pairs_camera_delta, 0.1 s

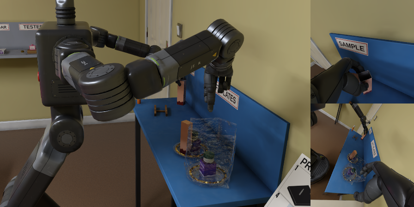R 155 -3 935, -1 94 33, 12 -33 94, 56, tips 15 11 125, 24 82 125, 6 82 126, -10 40 66, -22 39 59. L 141 -113 1799, 41 91 5, -52 28 -80, 24, tips 15 -27 124, 23 -66 125, 7 -66 125, -10 -42 58, -22 -41 52. Base. Camera 648, 1 -94 -33

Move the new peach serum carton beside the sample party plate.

R: position x=+0 y=+0 z=+0 grip=-1 thumb thumb_x=+0 thumb_y=+0 thumb_z=+0 index index_x=+0 index_y=+0 index_z=+0 middle middle_x=+0 middle_y=+0 middle_z=+0 ring ring_x=+0 ring_y=+0 ring_z=+0 little little_x=+0 little_y=+0 little_z=+0 | L: position x=-3 y=+9 z=-29 rotation rx=-0.5 ry=+9.5 rz=+3.0 grip=-15 thumb thumb_x=+0 thumb_y=-7 thumb_z=-1 index index_x=+0 index_y=+3 index_z=-1 middle middle_x=+0 middle_y=+4 middle_z=-2 ring ring_x=+0 ring_y=+0 ring_z=+0 little little_x=+0 little_y=+0 little_z=+0 | base forward=+0 left=+0 turn_left=+0.0
